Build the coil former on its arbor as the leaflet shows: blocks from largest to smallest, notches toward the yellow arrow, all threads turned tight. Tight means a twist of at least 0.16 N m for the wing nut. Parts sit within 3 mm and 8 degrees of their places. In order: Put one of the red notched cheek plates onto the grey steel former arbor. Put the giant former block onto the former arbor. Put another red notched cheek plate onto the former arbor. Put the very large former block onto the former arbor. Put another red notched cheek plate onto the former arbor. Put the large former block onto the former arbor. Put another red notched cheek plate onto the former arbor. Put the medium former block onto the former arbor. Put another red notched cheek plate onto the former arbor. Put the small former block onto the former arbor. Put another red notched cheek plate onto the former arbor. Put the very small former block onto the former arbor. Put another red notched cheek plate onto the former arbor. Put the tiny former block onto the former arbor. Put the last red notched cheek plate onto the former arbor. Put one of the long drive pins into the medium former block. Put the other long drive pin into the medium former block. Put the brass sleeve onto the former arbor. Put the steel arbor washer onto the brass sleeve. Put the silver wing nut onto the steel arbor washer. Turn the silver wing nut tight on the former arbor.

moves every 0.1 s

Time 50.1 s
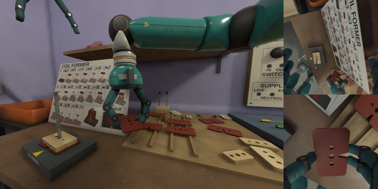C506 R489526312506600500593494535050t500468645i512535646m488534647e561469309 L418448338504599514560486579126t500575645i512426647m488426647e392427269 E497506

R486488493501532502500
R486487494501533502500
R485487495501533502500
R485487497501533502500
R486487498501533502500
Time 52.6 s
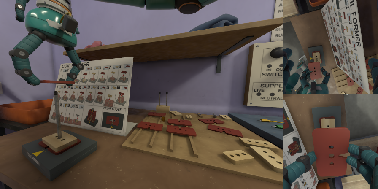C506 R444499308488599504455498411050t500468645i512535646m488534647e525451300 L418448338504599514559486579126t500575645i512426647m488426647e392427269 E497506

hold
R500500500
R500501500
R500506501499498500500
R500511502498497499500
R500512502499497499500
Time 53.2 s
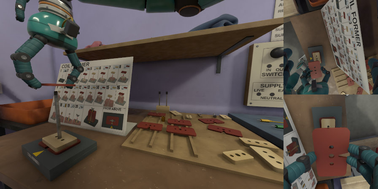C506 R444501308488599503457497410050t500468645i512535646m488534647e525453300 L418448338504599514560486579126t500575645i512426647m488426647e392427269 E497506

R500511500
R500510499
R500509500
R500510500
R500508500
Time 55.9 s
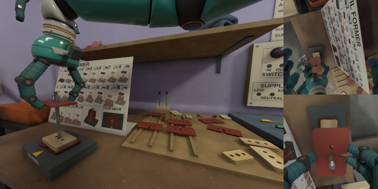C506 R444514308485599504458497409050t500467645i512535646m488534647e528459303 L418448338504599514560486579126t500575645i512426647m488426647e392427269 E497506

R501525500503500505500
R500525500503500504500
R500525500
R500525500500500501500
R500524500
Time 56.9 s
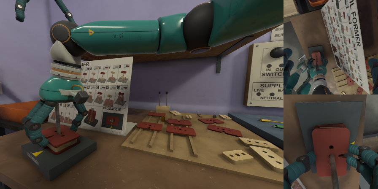C506 R445534308478597506459496409051t500467645i512535646m488534647e532471305 L418448338504599514559486579126t500575645i512426647m488426647e392427269 E497506

Rt500498500i500502500m500502500
Rt500497500i500503500m500503500
Rt500496500i500504500m500504500
Rt500493500i500506500m500506500
Ri500503500m500504500
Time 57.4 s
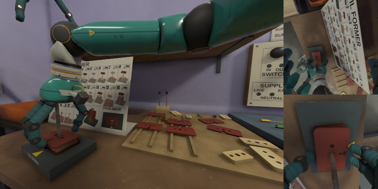C506 R445534309477597506459496409061t500461645i512540646m488540647e532471305 L418448338504599514559486579126t500575645i512426647m488426647e392427269 E497506

hold
hold
hold
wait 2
Re495511498
Re496521498
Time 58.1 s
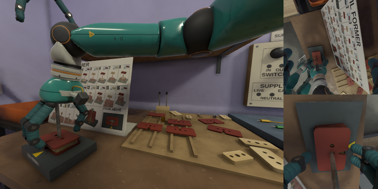C506 R445534308478597506459496409067t500458645i512542646m488541647e532473305 L418448338504599514560486579126t500575645i512426647m488426647e392428269 E497506

R499502500e496523498
Re495514498
hold
hold
hold
hold
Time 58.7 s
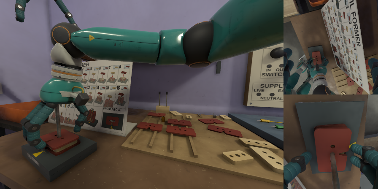C506 R445535309478597507459497409067t500458645i512542646m488541647e532480305 L418449338504599514560486579126t500575645i512426647m488426647e392428269 E497506

R502492497
R508485495
R523480490
R539481487t500504500i500496500m500496500
R549487497500501499500t500512500i500488500m500488500
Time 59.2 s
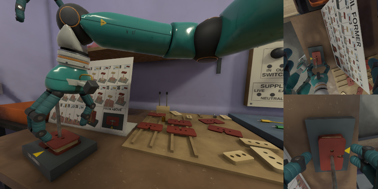C506 R454527305479597507459497409066t500458645i512541646m488541647e541476307 L418449338504599514559486579126t500575645i512426647m488426647e392428269 E497506

R552495511499503499500t500512500i500488500m500488500
R551501522499503499500t500512500i500488500m500488500
R549505527499503499500t500512500i500488500m500488500
R548506529499503499500t500512500i500488500m500488500
R548505530499504499500t500511500i500488500m500488500
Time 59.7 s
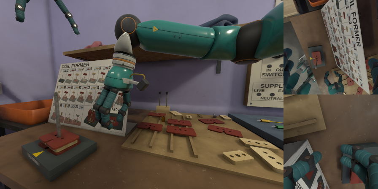C506 R481528315480598507454496411028t500478645i512523646m488523647e568477308 L418449338504599514559486579126t500575645i512426647m488426647e392428269 E497506

R548505530499504499500t500503499i500498499m500497499
R548505529499503499500t500510497i500493498m500492498
R547505529499503499500t500501500i500499500m500498500
R547505530499503499500t500508498i500493499m500493498
R546505532499503499500t500499502i500500501m500499501
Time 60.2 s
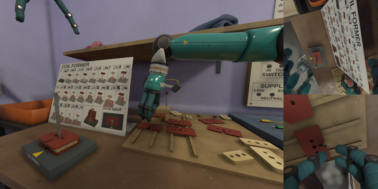C506 R508530331482598506448495415011t500486644i512515646m488514646e589478302 L418449338504599514559486579126t500575645i512426647m488426647e392428269 E497506

R544505534499505499500t500502500i500498500m500498500e522496490
R541504538498512498500t500508497i500494498m500493498
R538503540496519497500t500498501i500500501m500501501
R534503543495526495500m500503501
R531503545494530494500
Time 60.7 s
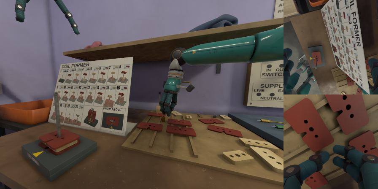C506 R530532352487599504426493433007t500488645i512513646m488512646e593477300 L418449338504599514559486579126t500575645i512426647m488426647e392428269 E497506

R529503548494532494500
R526503548496532494500
R523504541497527494500
R521505534498521495500
R519506529499516496500
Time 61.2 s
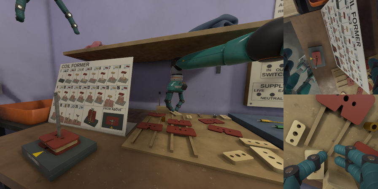C506 R545534375498600499402498479011t500485646i512514647m488514647e576476307 L418449338504599514559486579126t500575645i512426647m488426647e392428269 E497506

R515506522
R511506515501502499500
R506503508
hold
hold
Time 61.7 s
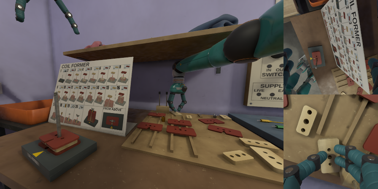C506 R550536382499600500401499486011t500485646i512514647m488514647e564476308 L418449338504599514559486579126t500575645i512426647m488426647e392428269 E497506

R501505499
R503510499500499500500
R503511500
R502508500501499500500
R504505499
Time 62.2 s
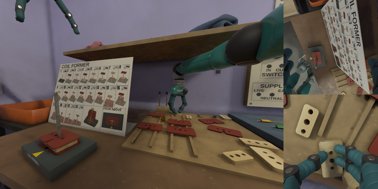C506 R551539382500600501401500485011t500486645i512514647m488514647e566478308 L418449338504599514559486579126t500575645i512426647m488426647e392428269 E497506

R508505499
R510504499499500500500t500497501
R511503499t500492501i500504500m500504500
R508499499t500482501i500513500m500512500
R504493498t500477500i500523499m500520500
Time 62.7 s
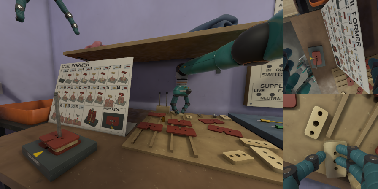C506 R555539381500600500401500485022t500480646i512519647m488518647e570478308 L418449338504599514560486579126t500575645i512426647m488426647e392428269 E497506

R501487498t500485500m500517500
R500485497i500509500m500510500
R500491498t500499500i500501500
R500497499i500498500
Ri500498500
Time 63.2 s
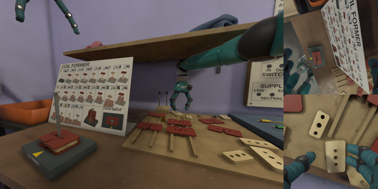C506 R555534380500600500401500485052t500465646i512535646m488534647e573476307 L418449338504599514559486579126t500575645i512426647m488426647e392428269 E497506

hold
R500501500
R499505500
R497509501
R496512501
R496512500
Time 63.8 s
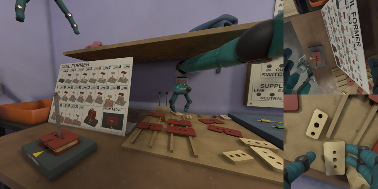C506 R554537380500600500401500485052t500465646i512534646m488534647e571477307 L418449338504599514559486579126t500575645i512426647m488426647e392428269 E497506

R498510500
R500507500
hold
hold
R502500500
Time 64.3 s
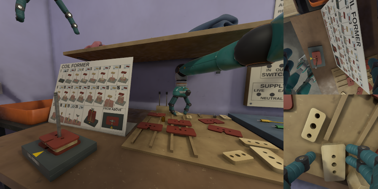C506 R554540380500600500401500485052t500465646i512534646m488534647e571479307 L418449338504599514559486579126t500575645i512426647m488426647e392428269 E497506

R504500501
R505500501
R504500501
hold
hold
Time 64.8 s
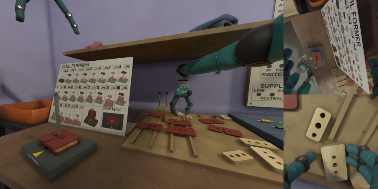C506 R556540381500600500401500485052t500465646i512534646m488534647e571479307 L418449338504599514560486579126t500575645i512426647m488426647e392428269 E497506

R499502500
R499504500
R499505499
R499505499
hold
